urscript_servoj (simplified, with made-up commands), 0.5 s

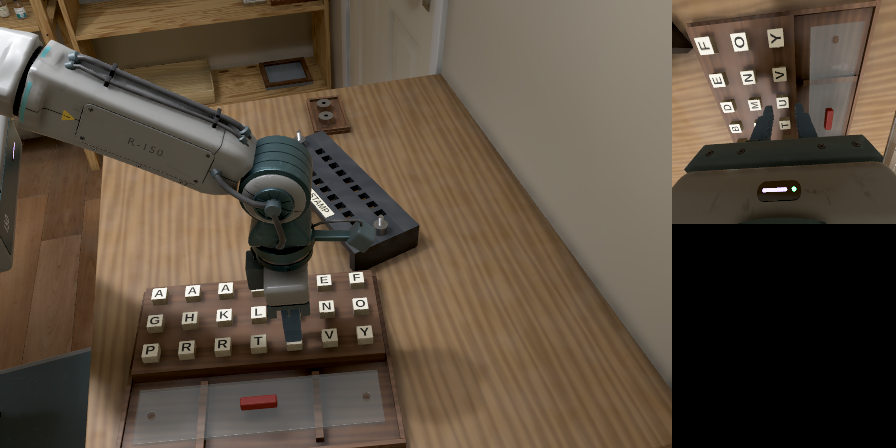R joints -118 -57 -141 75 -37 61 -5, 534 -407 82, 0 0 -100, -23 -97 0, 31. Torso joints 556. Camera 448 -896 697, 21 70 -68, 95 -31 -2
servoj([-2.0562, -0.9951, -2.4632, 1.3020, -0.6426, 1.0652, -0.0927])
rq_move(184)
set_torso([0.556])

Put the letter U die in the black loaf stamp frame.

servoj([-2.0213, -1.0840, -2.3919, 1.3169, -0.7714, 1.0381, -0.0277])
